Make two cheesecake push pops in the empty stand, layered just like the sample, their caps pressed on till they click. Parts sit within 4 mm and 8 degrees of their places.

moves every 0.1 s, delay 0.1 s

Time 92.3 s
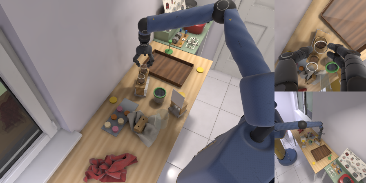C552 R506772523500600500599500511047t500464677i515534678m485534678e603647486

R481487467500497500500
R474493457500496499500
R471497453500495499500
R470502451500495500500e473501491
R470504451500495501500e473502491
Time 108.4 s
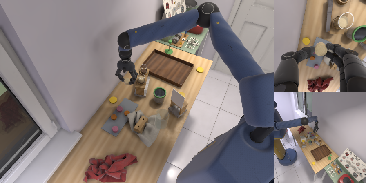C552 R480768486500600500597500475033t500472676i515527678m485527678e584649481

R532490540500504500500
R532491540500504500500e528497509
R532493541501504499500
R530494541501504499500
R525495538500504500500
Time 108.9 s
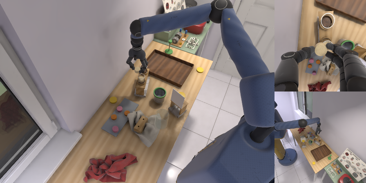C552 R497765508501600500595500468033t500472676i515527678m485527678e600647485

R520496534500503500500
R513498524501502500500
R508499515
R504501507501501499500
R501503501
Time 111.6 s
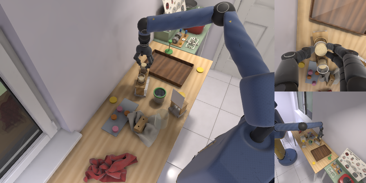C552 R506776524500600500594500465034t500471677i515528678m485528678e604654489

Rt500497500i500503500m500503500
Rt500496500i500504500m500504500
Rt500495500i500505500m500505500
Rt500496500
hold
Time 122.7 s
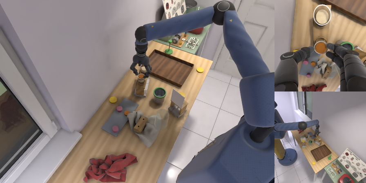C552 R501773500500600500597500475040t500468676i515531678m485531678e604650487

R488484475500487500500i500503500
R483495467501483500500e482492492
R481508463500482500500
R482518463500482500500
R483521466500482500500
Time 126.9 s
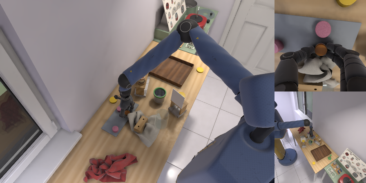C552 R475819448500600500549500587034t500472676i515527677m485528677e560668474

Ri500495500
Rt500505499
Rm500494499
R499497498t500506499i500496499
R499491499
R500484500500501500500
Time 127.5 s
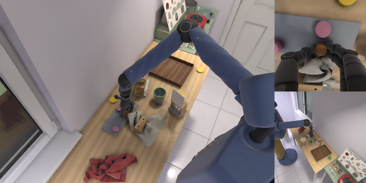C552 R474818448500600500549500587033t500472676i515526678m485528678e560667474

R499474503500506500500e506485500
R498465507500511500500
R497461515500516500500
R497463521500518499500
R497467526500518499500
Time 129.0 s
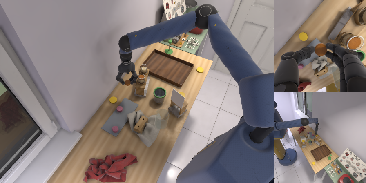C552 R478777490500600500598500519033t500472676i515526678m485528678e583651481

R518482534500518500500
R521485532501519500500
R524485532501519499500
R525486530500518499500
R528488530500518500500
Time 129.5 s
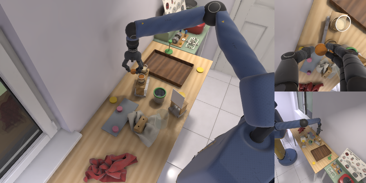C552 R490768508500600500599500485033t500472676i515526678m485528678e594650485

R529491527500518500500
R529494524500517499500
R522499517501513499500
R513503510501509499500
R506504503e500504501
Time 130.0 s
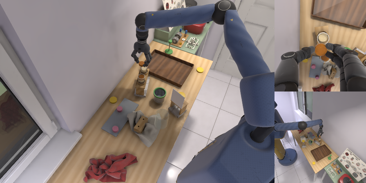C552 R504766521500600500590500457033t500472676i515526678m485528678e605652488

R501504500500501500500e498505501
R500503498e498504501
R500502498
R500500498
R500500498
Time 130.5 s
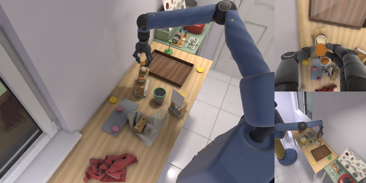C552 R505769521500600500589500455033t500472676i515526678m485528678e605652488

hold
hold
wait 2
R502502503
R504507507
R504511507
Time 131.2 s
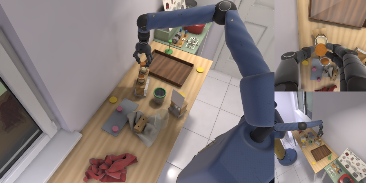C552 R505770522500600500589500455033t500472676i515526678m485528678e606653489

R503511505
R502509501
R501507499
R500503498
hold
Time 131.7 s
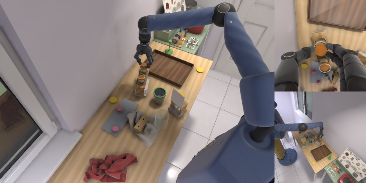C552 R507776525500600500590500455033t500472676i515526678m485528678e606656490

hold
Rt500505498i500497499m500496499
Rt500502500i500499500m500499500
Rt500499500i500501500m500501500
Rt500498500i500502500m500502500
Rt500497500i500504500m500503500
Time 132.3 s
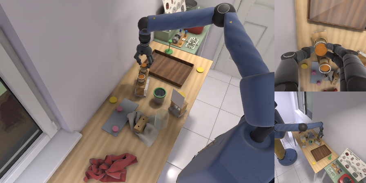C552 R507776525500600500589500455036t500470676i515527678m485529678e606656490

Rt500496500i500505500m500504500
Rt500488500i500513500m500512500
Rt500488500i500512500
hold
Rm500504500
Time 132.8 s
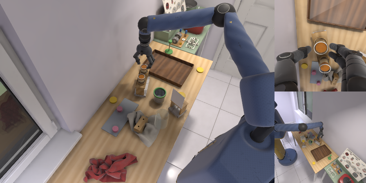C552 R507776525500600500590500455060t500458676i515541678m485541678e606656490

Ri500502500
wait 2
R500497498
R500496498
R499489498
R497482497500502500500
R489478490500507500500
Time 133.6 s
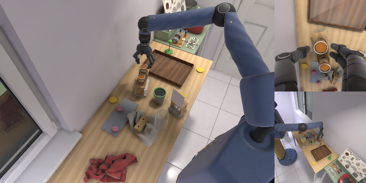C552 R506773525500600500589500455063t500457676i515542678m485542678e606654489

R480478482500513500500
R471487475500516499500e474498492
R466496472500517499500e466495488
R465505471500517499500e465500488
R466509472500518500500e469510492
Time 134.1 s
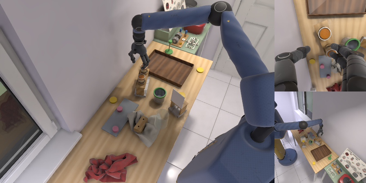C552 R493767515500600500575500434063t500457676i515542678m485542678e593651485

R468513472500518500500e470517494
R468514473500517500500
R468517473500517500500
R468519473500518501500
R469521473501518501500
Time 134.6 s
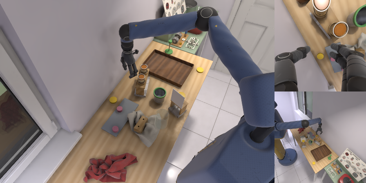C552 R476775501500600499550499414063t500457676i515542678m485542678e578661482

R470522475501517500500e467517487
R471524475500517500500e465513484
R471524476500517500500e468518485
R474527477500518500500e472527488
R475530479500518501500e474531489
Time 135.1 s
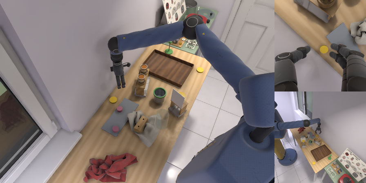C552 R460788489501600500520500402063t500457676i515542678m485542678e562670475

R477532481501517501500
R479533482501517500500
R483534484500516500500
R488532489500515501500
R494526494501511501500
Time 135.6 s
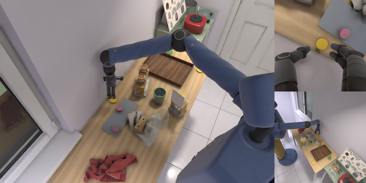C552 R449806481501600499489499401063t500457676i515542678m485542678e551686470

R498518497501507501500
R500511497
R500506498500501500500
R500503499
R499502499
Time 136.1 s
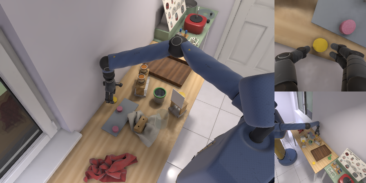C552 R448814480500600500480500402063t500457676i515542678m485542678e550691469

hold
hold
hold
R503505499
R505511500501500500500
R504515500
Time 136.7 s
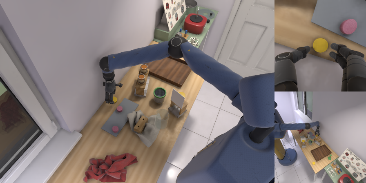C552 R448816480500600500480500402063t500457676i515542678m485542678e550693470

R501513499
R500508498
hold
R500501499
hold
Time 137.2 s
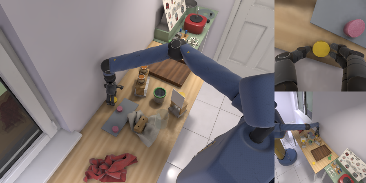C552 R449821481500600500480500402063t500457676i515542678m485542678e550695470

Rt500499500
hold
Rt500504500i500496500m500496500
R500500498t500510500i500489500m500489500
R500499498t500503500i500498500m500498500
Rt500506499i500495499m500496499
Rt500508498i500495499m500495499
hold
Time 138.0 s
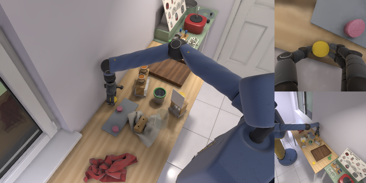C552 R449821481500600500480500402052t500462676i515537677m485537677e550695470

Ri500494500m500494500
Rt500506499
R500498499i500494499m500494499
R500493499t500507499
R501485499i500494499m500494499
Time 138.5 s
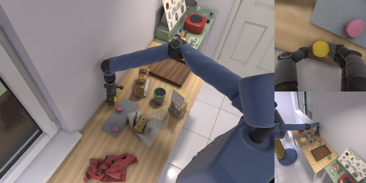C552 R449821480500600500480500402050t500464676i515536678m485536678e550694470

R505474501e504484503
R510466503e510478508
R518459506e518475512
R524456509e525473515
R529456512e527472515
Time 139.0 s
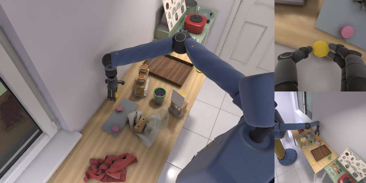C552 R455805483500600501480501402049t500464676i515535678m485536678e560681476

R531458513e526462511
R533459514e528461510
R535460514e532468511
R536462514
R537463515e536477511
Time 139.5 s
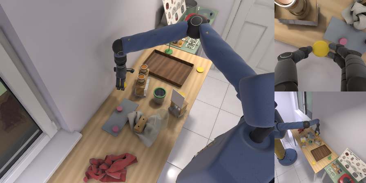C552 R472784490499600501480501402049t500464676i515535678m485536678e579663482

R538464516e533466505
R538467516e532466503
R535471514e530477504
R530479512e527488505
R522490509
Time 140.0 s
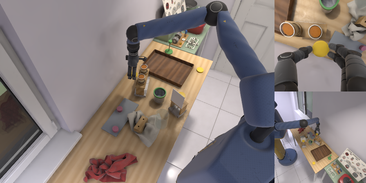C552 R491767498499600501480501402049t500464676i515535678m485536678e597648485

R513498506
R506504502
R502505499
R500503498
R500501498
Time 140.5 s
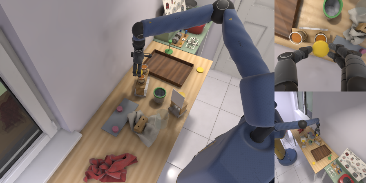C552 R497768501500600500480500402049t500464676i515535678m485536678e600649486

R500500498
R500500498
hold
hold
hold
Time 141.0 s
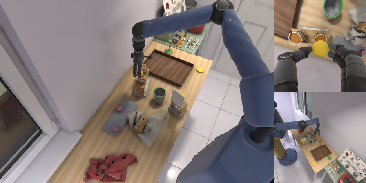C552 R497769501500600500480500402049t500464676i515535678m485536678e600649486

hold
R504503498
R508509497
R510514497
R510516497
R507514498
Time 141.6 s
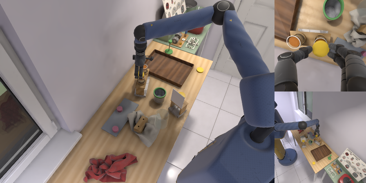C552 R500774500500600501480501402049t500464676i515535678m485536678e603652488

R504510498
R500507498
R499506498
hold
R500503498
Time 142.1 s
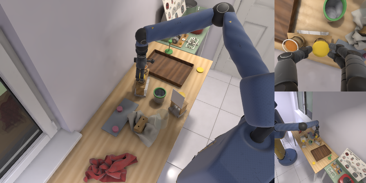C552 R501778500500600501480501402049t500464676i515535678m485535678e604655489

hold
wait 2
R500503499t500514497i500490498m500490498
R500504499t500522494i500483496m500483496e498502500
R500505498t500525492i500481495m500481495
R500505498t500525492i500480495m500480495
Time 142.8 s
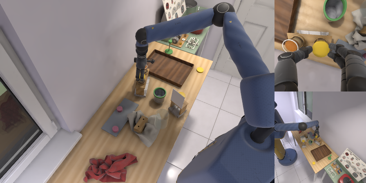C552 R501778500500600500480500402048t500465676i515535677m485535677e603654489

R500506498500500500500
R500507498
R500507498
R499508498
hold
